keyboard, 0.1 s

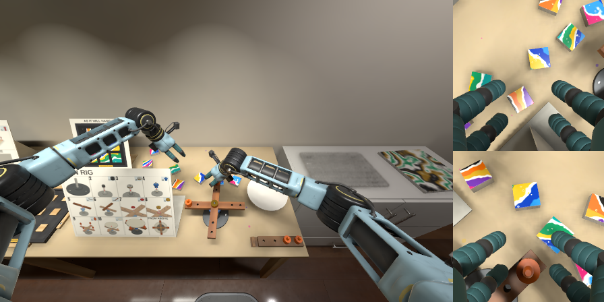R -52 554 422, -36 86 37, 71 -1 71, 41, tips 19 -28 131, 19 29 131, -19 29 131, -19 -29 131. L -220 464 474, 24 94 24, 70 0 -71, 42, tips 19 29 131, 19 -29 131, -19 -28 131, -19 28 131. Base. Head 0 43. Camera 697, 0 68 73, 100 0 0

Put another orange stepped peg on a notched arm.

R> d14 r7 s11 q1 x1
